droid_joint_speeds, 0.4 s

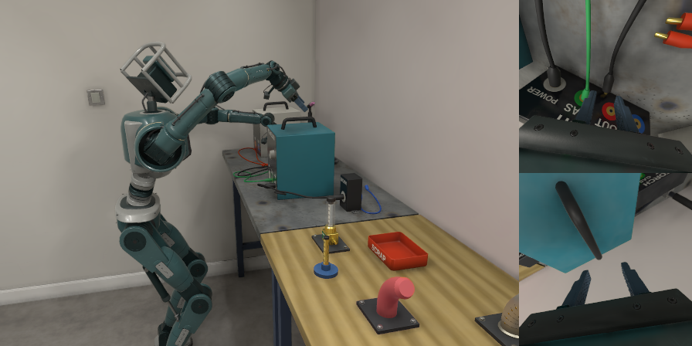R joints 135 17 -119 71 107 -57 64, 636 -76 1247, 69 14 -71, 10 95 29, 56. L joints 91 39 -96 68 85 -57 41, 671 255 950, 47 -14 -87, -11 97 -21, 33. Torso joints 378. Base. Camera 93 -1645 1487, 21 93 -30, 97 -23 -3

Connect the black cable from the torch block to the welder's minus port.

[0.00, 0.00, 0.00, 0.00, 0.00, 0.00, 0.00, 0.49, -0.05, -0.05, 0.02, -0.10, 0.04, 0.02, -0.09, 0.73, 0.000, 0.000, 0.000, 0.000]
